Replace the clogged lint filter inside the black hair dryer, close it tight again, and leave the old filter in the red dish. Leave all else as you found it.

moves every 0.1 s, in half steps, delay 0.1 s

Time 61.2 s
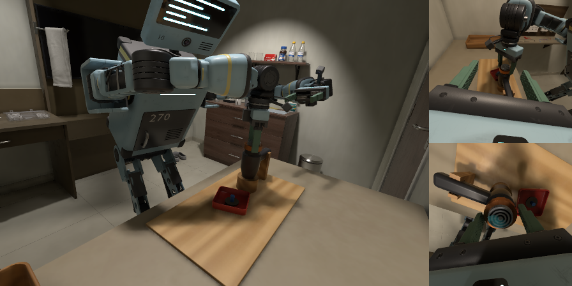C518 R538556407499600500497500400060e466503383 L578516435429520432434515573084e579518538

R500500500500502500490
R500500500500500500490
R500500500500500500490
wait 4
R500500500500544500500
R500500500499588498500
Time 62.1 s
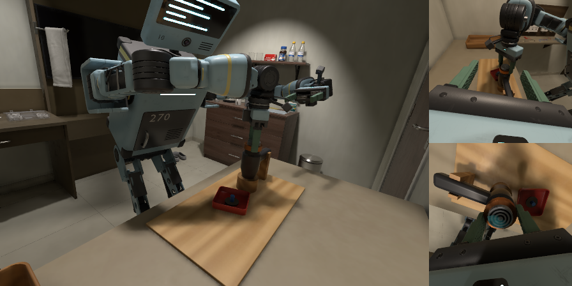C518 R538556407499600500497500400059e466503383 L578516435429520432434515573084e579518538

R500500500499602498500
R500500500502604499500
R500500500502606499500e497484503
R500500500502604499500
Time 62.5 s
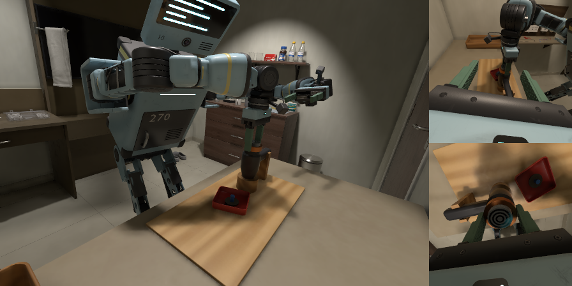C518 R538556407500600500431500427059e465502383 L578516435429520432434515573084e579518538

R500500500502604499500
R500500500501606498500
R500500500501604498500
R500500500501606498500
